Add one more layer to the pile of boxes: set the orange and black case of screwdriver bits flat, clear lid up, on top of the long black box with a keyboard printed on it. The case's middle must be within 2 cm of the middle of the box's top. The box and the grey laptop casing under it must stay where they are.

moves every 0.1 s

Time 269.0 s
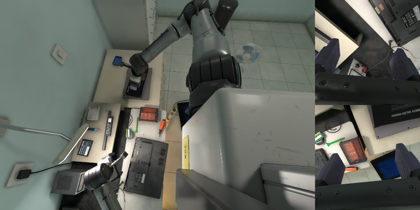C569 R466670355476597503523503597094e542586384 L445684237505599515549511413094e484648160

hold
B499500495
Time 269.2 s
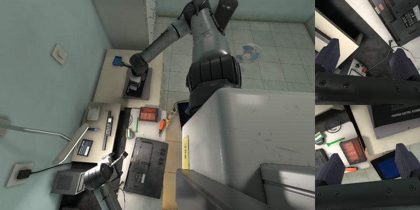C569 R466670355476597503523503597094e542586384 L445684237505599515549511413094e484648160

B496500484
B491500467
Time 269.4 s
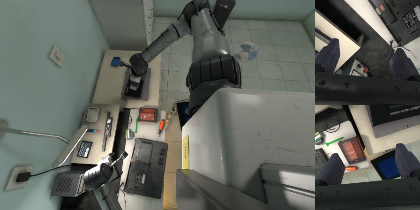C569 R466670355476597503523503597094e541586384 L444684237504599515549511413094e485648160

B487500451
B484499439
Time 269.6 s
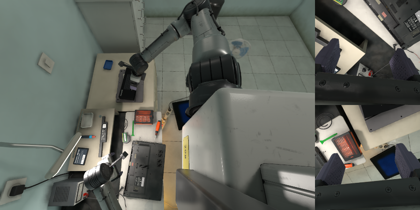C569 R466670355476597503523503597094e538586384 L444684237505599515549511413094e485648159

B482498431
B481498426
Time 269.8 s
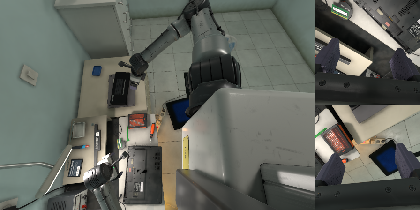C569 R466670355476597503523503597094e537586384 L445684237505599515549511413094e485648159

B481497426
B483496431
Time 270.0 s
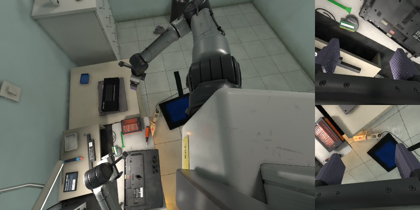C569 R466670355476597503523503597094e538586384 L445684237505599515549511413094e485648159

B485495441
B489496453
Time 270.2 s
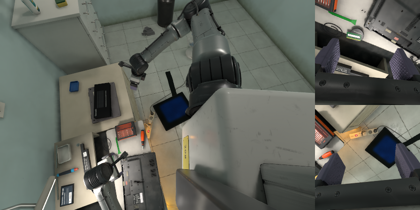C569 R466670355476597503523503597094e539586384 L445684237505599515549511413094e484648159

B493497469
B497499486
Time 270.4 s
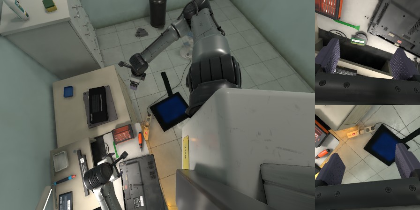C569 R466670355476597503523503597094e541586384 L445684237505599515549511413094e484648160

hold
hold
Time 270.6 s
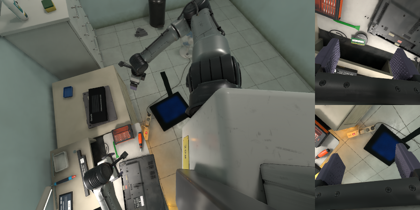C569 R466670355476597503523503597094e543586384 L445684237505599515549511413094e484648160

hold
hold
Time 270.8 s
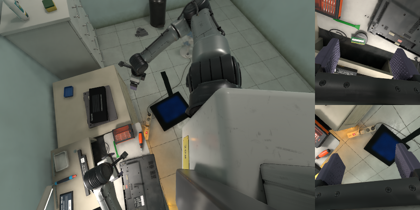C569 R466670355476597503523503597094e543586384 L444684237505599515549511413094e484648160

hold
hold
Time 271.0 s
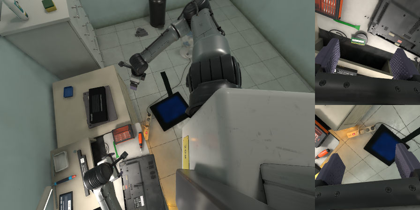C569 R466670355476597503523503597094e542586384 L445684237505599515549511413094e484648160

hold
hold
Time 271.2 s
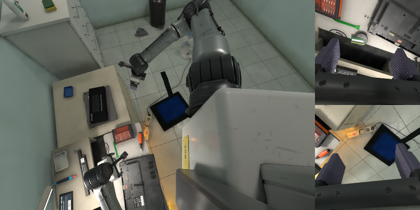C569 R466670355476597503523503597094e542586384 L445684237505599515549511413094e484648160

hold
R498500498498499502460 L500499501503503500460
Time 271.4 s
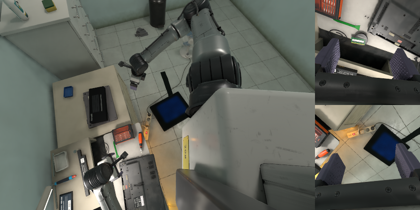C569 R466670355476597503523503597094e542586384 L445684237505599515548511413094e484648160

R496499496497499505460 L501499502507506501460
R493498494495498509460 L501498503511509501460
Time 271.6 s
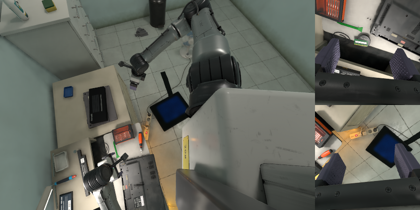C569 R465670354472596500522506597087e543586384 L445683237505598521544517412094e485648159

R490498491493497512460 L502497504514512502500
R487497489490496515464 L501495506518515504460
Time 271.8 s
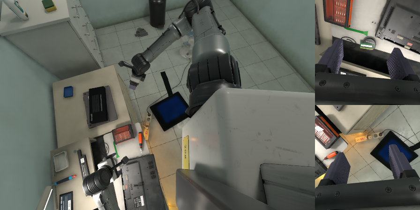C569 R463670352463593494518514597069e543584384 L445683238506595531535527410078e486648156

R485496487489495517500 L501494507521518506464
R484495485488495518500e509508497 L501492508522520509500
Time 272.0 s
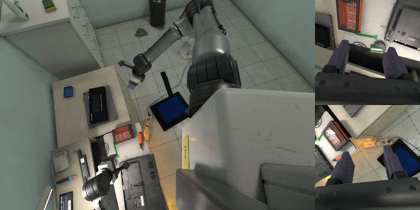C569 R460669349453587485512524596051e544584384 L445681240506589545521542412060e487648153

R483494484488495518500e510513496 L501491508522520512500
R483493483488495518500e505513496 L502490509522520514500
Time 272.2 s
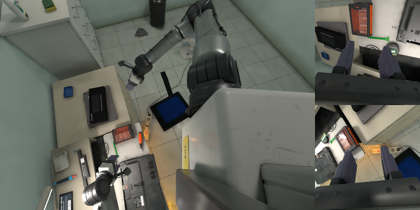C569 R456667346443578476505533594047e547587384 L445679242506582557504557418046e489648149

R482492482488495518500e496506499 L501489509521520517500
R482492481488494517500e489502501 L501488510520519520500
